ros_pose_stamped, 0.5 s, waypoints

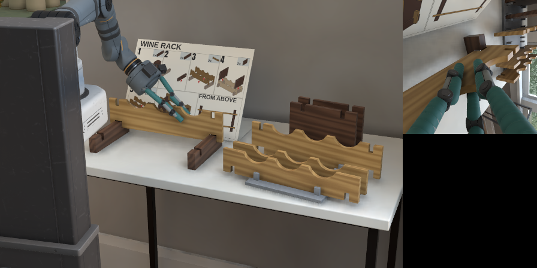R 611 -139 93, -14 -75 -65, 39 -64 66, 20. Base. Camera -1254 -669 786, 90 23 -36, 24 -97 -1
pose: {position: {x: 0.6110, y: -0.1387, z: 0.0933}, orientation: {x: 0.895, y: 0.154, z: -0.146, w: 0.393}}
gripper: {position: 0.0202}
base: {forward: 0.0000, left: 0.0000, turn_left: 0.000}

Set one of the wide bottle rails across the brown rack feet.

pose: {position: {x: 0.6111, y: -0.1380, z: 0.0807}, orientation: {x: 0.895, y: 0.154, z: -0.145, w: 0.391}}
gripper: {position: 0.0004}
base: {forward: 0.0001, left: 0.0002, turn_left: 0.000}
